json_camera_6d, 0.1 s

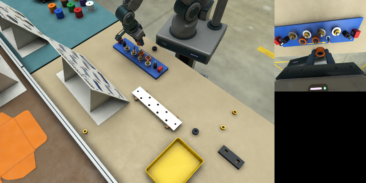R 12 -274 1120, 30 32 90, -69 -58 44, 33. Base. Camera 883, -4 -55 -83
{"arm": {"position": [0.012, -0.274, 1.120], "rotation": [-0.661, 0.749, -0.046, -0.688, -0.580, 0.437], "gripper": 0.033}, "base": [0.000, 0.000, 0.000]}

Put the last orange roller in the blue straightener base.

{"arm": {"position": [-0.015, -0.281, 1.139], "rotation": [-0.657, 0.752, -0.048, -0.695, -0.580, 0.426], "gripper": 0.000}, "base": [0.000, 0.000, 0.000]}
